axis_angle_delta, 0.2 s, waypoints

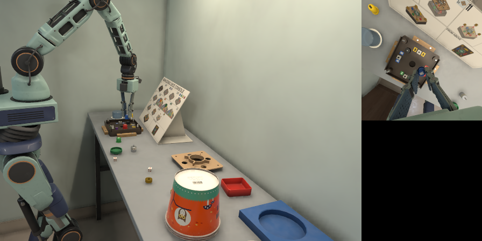R 483 78 108, 0 0 -100, 56 -83 0, 21. Base. Camera -149 -1209 543, 58 75 -31, 80 -59 7

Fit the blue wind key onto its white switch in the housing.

position: 0.1 2.2 0.4; rotation: 0.00 0.00 1.00 8.5; gripper: 1.6
